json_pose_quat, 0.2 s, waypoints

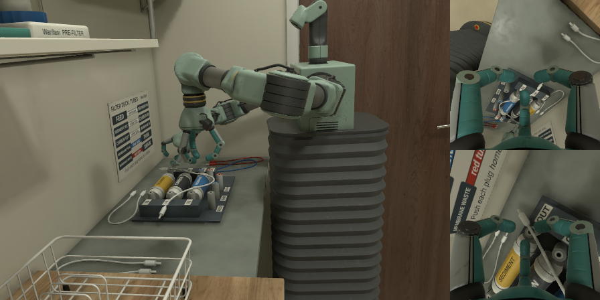R 594 -117 114, 60 -29 -75, -77 7 -64, 32, tips 0 -25 133, 21 12 133, -21 12 133. L 407 376 255, 0 0 -100, 57 82 0, 32, tips 0 24 133, 21 -12 133, -21 -12 133. Base. Camera 269 1345 552, 7 -96 -27, -100 -5 -6
{"right": {"position": [0.594, -0.117, 0.114], "rotation": [0.145, -0.601, 0.716, -0.325], "gripper": 0.032, "thumb": [0.000, -0.025, 0.133], "index": [0.021, 0.012, 0.133], "middle": [-0.021, 0.012, 0.133]}, "left": {"position": [0.407, 0.376, 0.255], "rotation": [0.002, -0.299, -0.954, 0.000], "gripper": 0.032, "thumb": [0.000, 0.024, 0.133], "index": [0.021, -0.012, 0.133], "middle": [-0.021, -0.012, 0.133]}, "base": [0.000, 0.000, 0.000]}

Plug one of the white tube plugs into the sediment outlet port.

{"right": {"position": [0.591, -0.117, 0.114], "rotation": [0.098, -0.671, 0.643, -0.357], "gripper": 0.033}}
